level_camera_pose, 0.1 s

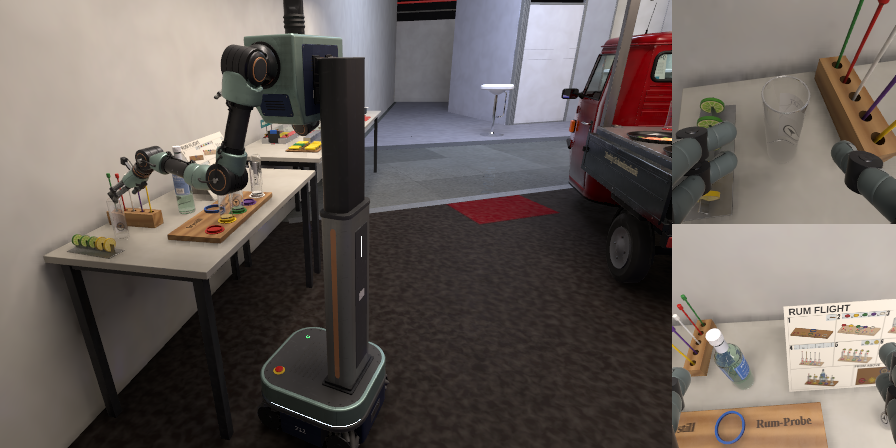R -483 134 1838, -75 64 17, 23 1 97, 126, tips 0 -76 145, 12 74 147, -12 74 147. L -777 438 1398, -68 64 36, 46 0 89, 66, tips 0 42 146, 12 -41 146, -12 -41 146. Base. Camera 1430, -1 38 93, 100 2 0
R379533709425564517523501597126t500500500i500500500m500500500 L306610599432564536546500589066t500500500i500500500m500500500 B500500500

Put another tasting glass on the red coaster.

L304612600432564535546500589066
